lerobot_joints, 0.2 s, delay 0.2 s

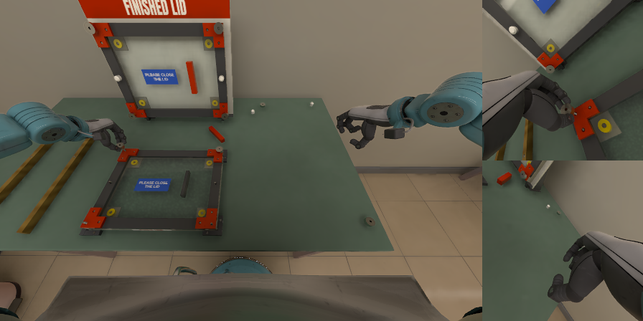R joints 62 75 -51 120 67 -63 26, 493 -317 140, 0 0 -100, 95 31 -1, 19, tips 17 24 106, 17 71 108, 6 44 74. L joints 89 77 -95 104 56 -47 49, 531 429 68, 0 1 -100, -99 -13 -1, 18, tips 14 -31 124, 24 -63 125, 6 -63 125. Torso joints 257. Base. Head 0 55. Camera 161 0 500, 57 0 -82, 0 -100 0
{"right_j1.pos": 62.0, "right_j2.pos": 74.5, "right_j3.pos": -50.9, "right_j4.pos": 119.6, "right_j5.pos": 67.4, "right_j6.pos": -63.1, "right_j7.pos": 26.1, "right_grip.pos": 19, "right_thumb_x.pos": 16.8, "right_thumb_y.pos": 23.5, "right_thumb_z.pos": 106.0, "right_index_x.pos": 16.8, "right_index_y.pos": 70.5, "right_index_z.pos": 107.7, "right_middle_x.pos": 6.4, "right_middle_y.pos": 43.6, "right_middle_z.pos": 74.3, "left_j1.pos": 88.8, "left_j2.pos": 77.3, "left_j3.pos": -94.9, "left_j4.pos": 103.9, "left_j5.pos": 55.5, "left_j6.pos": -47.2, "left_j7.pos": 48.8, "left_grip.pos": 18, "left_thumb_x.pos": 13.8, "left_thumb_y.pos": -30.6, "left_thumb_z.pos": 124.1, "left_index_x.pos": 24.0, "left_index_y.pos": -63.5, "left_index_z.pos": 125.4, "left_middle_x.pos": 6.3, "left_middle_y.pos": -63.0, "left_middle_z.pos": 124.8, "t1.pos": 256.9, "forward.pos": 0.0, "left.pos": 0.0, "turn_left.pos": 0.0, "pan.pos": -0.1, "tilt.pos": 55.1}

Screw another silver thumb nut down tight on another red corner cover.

{"right_j1.pos": 62.0, "right_j2.pos": 74.5, "right_j3.pos": -50.9, "right_j4.pos": 119.7, "right_j5.pos": 67.4, "right_j6.pos": -63.1, "right_j7.pos": 26.1, "right_grip.pos": 19, "right_thumb_x.pos": 16.7, "right_thumb_y.pos": 23.6, "right_thumb_z.pos": 105.9, "right_index_x.pos": 16.6, "right_index_y.pos": 71.1, "right_index_z.pos": 107.6, "right_middle_x.pos": 6.4, "right_middle_y.pos": 43.6, "right_middle_z.pos": 74.4, "left_j1.pos": 88.3, "left_j2.pos": 77.2, "left_j3.pos": -95.0, "left_j4.pos": 104.3, "left_j5.pos": 54.4, "left_j6.pos": -47.0, "left_j7.pos": 49.9, "left_grip.pos": 3, "left_thumb_x.pos": 15.1, "left_thumb_y.pos": -43.0, "left_thumb_z.pos": 120.8, "left_index_x.pos": 22.7, "left_index_y.pos": -56.2, "left_index_z.pos": 123.4, "left_middle_x.pos": 6.2, "left_middle_y.pos": -58.0, "left_middle_z.pos": 122.8, "t1.pos": 256.9, "forward.pos": 0.0, "left.pos": 0.0, "turn_left.pos": 0.0, "pan.pos": 0.1, "tilt.pos": 55.0}
